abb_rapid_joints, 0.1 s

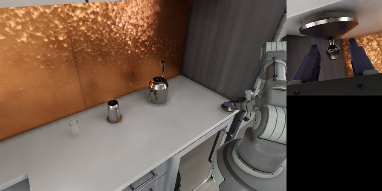R joints 103 64 -13 112 -55 -68 12, -29 -543 52, 47 -75 -47, 85 53 0, 50. Torso joints 308. Camera 400 489 751, 14 -82 -56, -99 -17 0
MoveAbsJ [102.5,63.6,-12.6,111.8,-55.0,-67.9,12.1], vmax, fine, tool0;
g_MoveTo 49.6;
Set_torso [307.8];

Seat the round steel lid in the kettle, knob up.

MoveAbsJ [102.4,63.6,-12.5,112.0,-54.3,-67.8,11.9], vmax, fine, tool0;
g_MoveTo 9.6;
